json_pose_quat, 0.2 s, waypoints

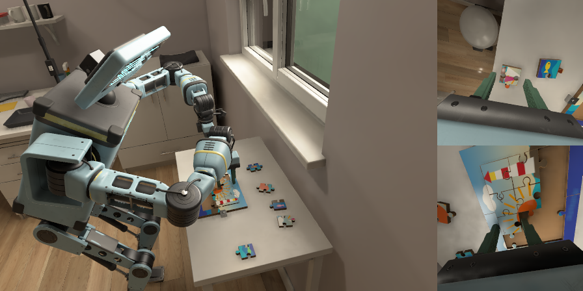R 514 -41 23, 1 -1 -100, -99 -17 -1, 48. L 452 228 36, 0 -1 -100, 19 -98 1, 59. Base. Camera 522 -898 743, -2 84 -54, 99 -4 -9
{"right": {"position": [0.514, -0.041, 0.023], "rotation": [0.001, 0.765, -0.644, 0.006], "gripper": 0.048}, "left": {"position": [0.452, 0.228, 0.036], "rotation": [0.004, 0.996, 0.094, 0.001], "gripper": 0.059}, "base": [0.000, 0.000, 0.000]}

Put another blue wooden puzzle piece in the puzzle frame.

{"right": {"position": [0.515, -0.040, 0.031], "rotation": [0.001, 0.768, -0.641, 0.006], "gripper": 0.058}}
